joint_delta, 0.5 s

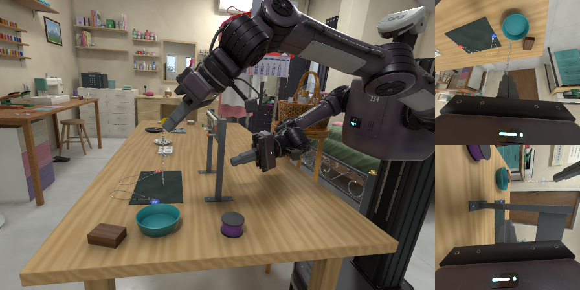R joints 58 1 -79 82 29 -62 132, 642 163 882, 94 21 -28, 25 13 96, 0. L joints 111 16 -127 18 -50 43 96, 815 307 1012, 62 -22 -75, 34 94 0, 0. Torso joints 554. Camera 776 770 1106, -12 -95 -28, -99 11 6

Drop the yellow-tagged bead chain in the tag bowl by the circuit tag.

R500500499500501500500500 L437515589534473316562501 T501
